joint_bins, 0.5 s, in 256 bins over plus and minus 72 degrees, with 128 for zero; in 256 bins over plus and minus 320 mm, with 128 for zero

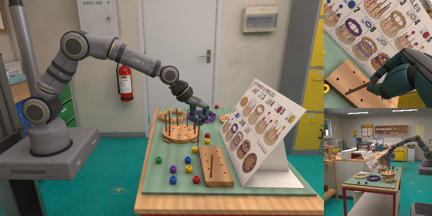R joints -3 30 3 87 -11 25 13, 621 52 165, 3 -1 -100, 100 1 3, 0, tips 12 31 104, 14 46 105, 5 37 57. Torso joints 530. Base. Camera 539 -707 495, -7 94 -33, 100 6 -3

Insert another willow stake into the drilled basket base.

84 118 107 146 104 127 174 0 128 128 128 128 128 128 128 128 128 128 128 128 128
